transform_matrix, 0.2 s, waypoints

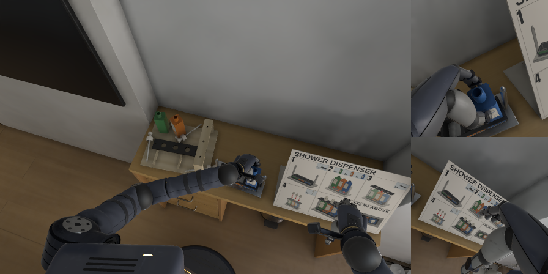R 430 -350 1143, 0 0 -100, 100 0 0, 96, tips 15 -12 123, 21 106 124, 4 106 125, -13 107 122, -28 104 102. L 555 -74 950, 2 -33 -94, -100 -6 0, 43, tips 15 -16 124, 24 -74 125, 6 -74 125, -10 -42 56, -22 -42 51. Base. Camera 157 -108 1995, 40 24 -89, 42 -90 -6
right matrix: 0.000 1.000 -0.001 0.430 1.000 0.000 0.000 -0.350 0.000 -0.001 -1.000 1.143; gripper: 0.096; thumb: 0.015 -0.012 0.123; index: 0.021 0.106 0.124; middle: 0.004 0.106 0.125; ring: -0.013 0.107 0.122; little: -0.028 0.104 0.102
left matrix: 0.053 -0.998 0.023 0.555 -0.942 -0.058 -0.331 -0.074 0.332 -0.004 -0.943 0.950; gripper: 0.043; thumb: 0.015 -0.016 0.124; index: 0.024 -0.074 0.125; middle: 0.006 -0.074 0.125; ring: -0.010 -0.042 0.056; little: -0.022 -0.042 0.051
base: 0.000 0.000 0.000

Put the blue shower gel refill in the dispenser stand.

right matrix: 0.000 1.000 0.000 0.430 1.000 0.000 0.000 -0.350 0.000 0.000 -1.000 1.143
left matrix: 0.053 -0.998 0.024 0.555 -0.942 -0.058 -0.331 -0.074 0.332 -0.005 -0.943 0.945; gripper: 0.028; thumb: 0.016 -0.034 0.121; index: 0.023 -0.064 0.123; middle: 0.006 -0.065 0.122; ring: -0.010 -0.043 0.056; little: -0.021 -0.041 0.051
